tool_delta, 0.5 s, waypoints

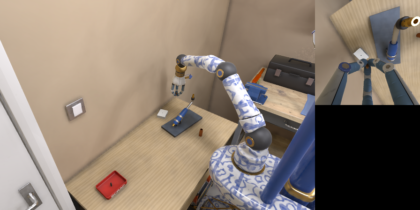R 140 774 1173, -6 100 6, -4 6 -100, 3, tips 0 -9 147, 7 5 147, -9 5 146. Base. Camera 977, 1 60 80, 100 -1 0

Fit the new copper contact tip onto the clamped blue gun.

R579507424499501498497t500511494i486490491m513493492 B500500500
